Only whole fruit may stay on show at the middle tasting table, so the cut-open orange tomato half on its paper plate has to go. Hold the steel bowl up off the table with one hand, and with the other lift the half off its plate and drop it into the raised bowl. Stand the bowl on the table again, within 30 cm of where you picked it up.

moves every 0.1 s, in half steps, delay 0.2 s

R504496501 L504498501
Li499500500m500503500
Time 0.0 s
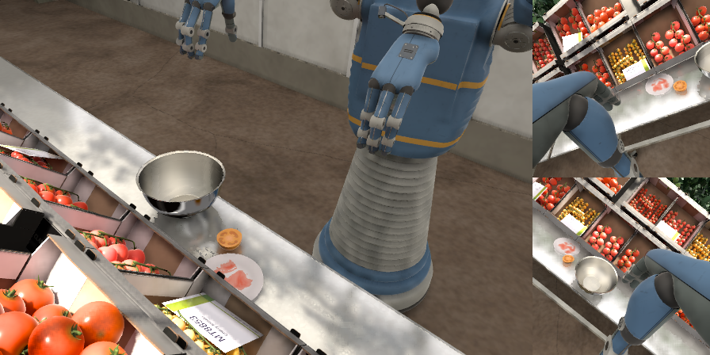C536 R465613582500600500447500415154t526483696i537667699m507668700r478668694e573497621 L577628485500600500553500585154t527517696i537333698m507332700r478331694e686502540

Li497500500m500531498r500517502
Li493500499m501568477r500566490
Li491500499m503586440r502594454
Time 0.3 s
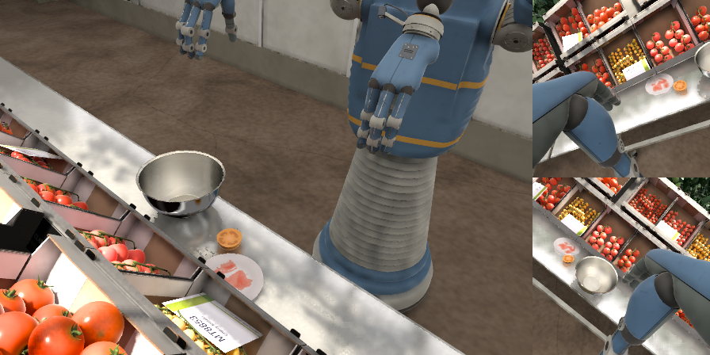C536 R465613582500600500447500415154t526483696i537667699m507668700r478668694e573497621 L577628485500600500553500585154t527517696i537333698m507333700r478331694e686502540

L504496503m503564432r504581417
Lm503529451r504539425
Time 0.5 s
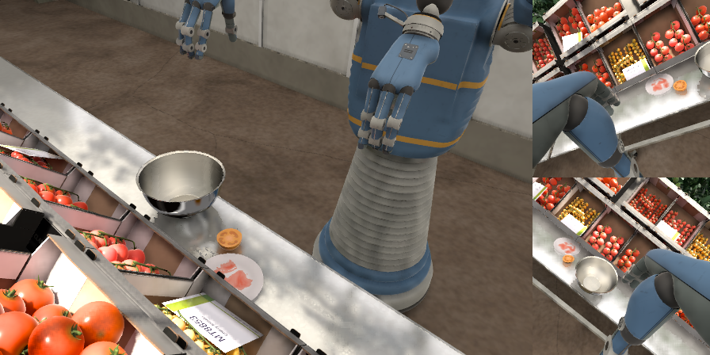C536 R465613582500600500447500415154t526483696i537667699m507668700r478668694e573497621 L577628485500600500553500585142t527517696i534333698m507366696r478355695e686502539

R504496503
Lm500502490r500500488
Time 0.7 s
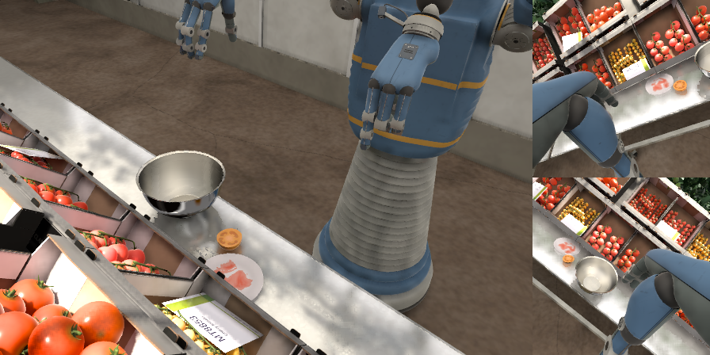C536 R465613582500600500447500415154t526483696i537667699m507668700r478668694e573497621 L577628485500600500552500585114t527518696i528333697m509423646r480427649e686502539

Lm500500492r500500497
R504498501t500505502i500495501m500494500r500494500 L502500500t500495501i500513502m500500494
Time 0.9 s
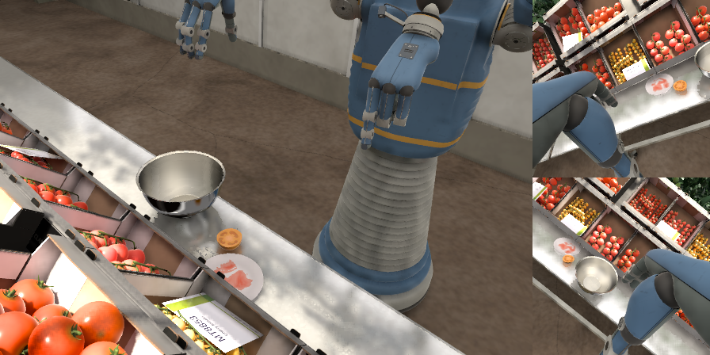C536 R465613582500600500448500415154t526483696i537667699m507668700r478668694e573497621 L577628485500600500552500585111t527518696i527333697m511430627r482436610e686502540

R503502496498498502500t500511502i500489501m500488500r500488500 L494504499496504499500t500488502i500520503
R500510490493494503500i500487501m500488500r500488500 L480514499492510497500t500488501
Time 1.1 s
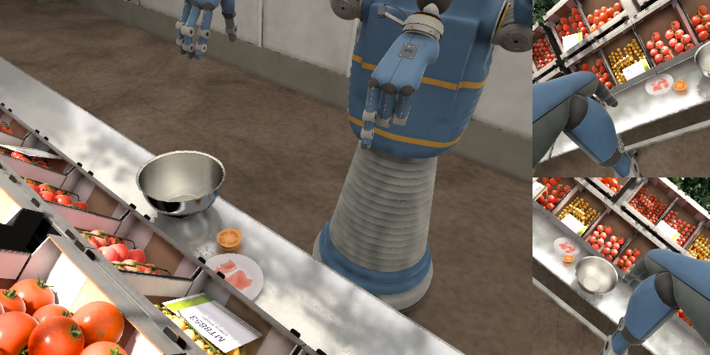C536 R465613582500600500448500415154t526483696i537667699m507668700r478668694e573497621 L577628485500600500553500585111t527518696i527333697m510430622r482436607e686502540

R495524481487490504500t500512500i500488500m500488500r500488500 L458530497487520494500t500487501i499512500
R488540472483486505500t500510500i500489500m500488500r500488500 L436546498481528491500t500492500i500510499
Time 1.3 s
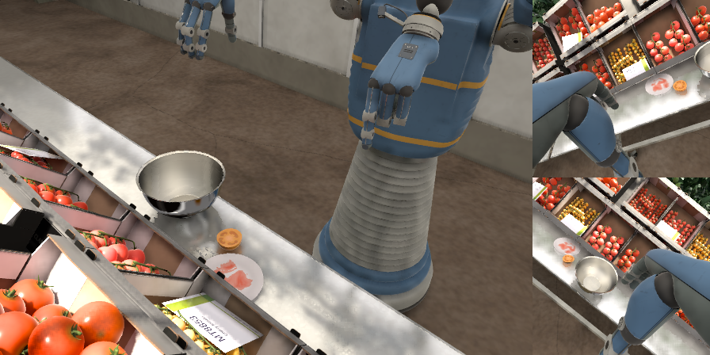C536 R465613582500600500448500415148t526487698i537661700m507662700r478662694e573497621 L577628485500600500553500585100t527513697i527345700m511430620r482436607e686502540

R482558461479484505500t500510500i500489500m500488500r500488500 L413564497475534490500t500493500i500510500e380538503
R477572452477482506500t500511500i500489500m500488500r500488500 L398576494473536490500t500492500i500504500
